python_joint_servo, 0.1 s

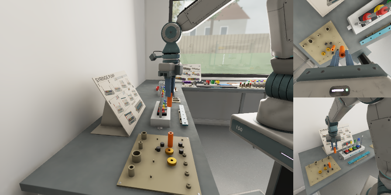R joints -12 17 -31 110 11 56 22, 489 -110 204, -1 0 -100, -72 -70 0, 19. Torso joints 491. Camera 679 421 338, -17 -95 -26, -98 18 -1
arm.servo_j([-0.206, 0.302, -0.544, 1.919, 0.187, 0.976, 0.376])
arm.gripper.move(0.019)
torso.move(0.491)

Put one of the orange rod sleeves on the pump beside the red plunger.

arm.servo_j([-0.116, 0.282, -0.541, 1.820, 0.162, 1.089, 0.167])
arm.gripper.move(0.000)
